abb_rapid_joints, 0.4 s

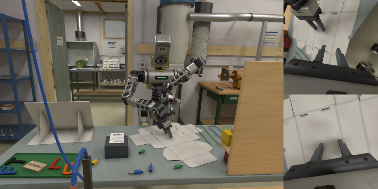R joints 64 19 -66 63 85 -81 -68, 528 -54 18, -10 41 -91, 97 25 1, 49. L joints 120 3 -123 127 58 -61 57, 367 -16 108, 56 -14 -82, -82 -22 -53, 35. Torso joints 396. Base. Camera 1517 -404 550, -96 16 -25, 16 99 2
T_ROB_R: MoveAbsJ [63.9,19.4,-65.8,63.1,84.6,-81.0,-68.2], vmax, fine, tool0;
T_ROB_R: g_MoveTo 48.6;
T_ROB_L: MoveAbsJ [119.8,2.8,-123.5,127.5,58.3,-61.3,56.7], vmax, fine, tool0;
T_ROB_L: g_MoveTo 34.7;
Set_torso [395.6];
Set_base [0.0,0.0,0.0];

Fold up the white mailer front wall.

T_ROB_R: MoveAbsJ [61.5,23.8,-66.7,71.6,84.5,-80.2,-64.7], vmax, fine, tool0;
T_ROB_R: g_MoveTo 49.7;
T_ROB_L: MoveAbsJ [119.8,2.8,-123.5,127.4,58.3,-61.3,56.6], vmax, fine, tool0;
Set_base [-0.2,0.0,0.0];
